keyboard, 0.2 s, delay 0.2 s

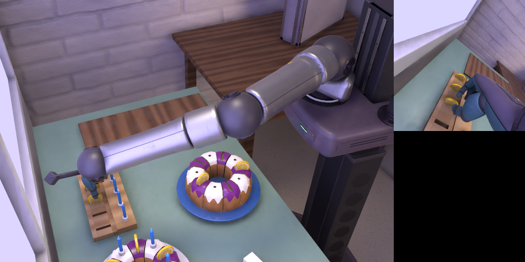R -293 883 771, 0 100 0, -36 0 93, 9, tips 15 30 124, 15 64 126, 7 44 74, -9 40 66, -22 39 59. Base. Camera 945, 0 65 76, 100 0 0

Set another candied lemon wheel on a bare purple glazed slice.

> f2 w1 x9 index 1 -1 0
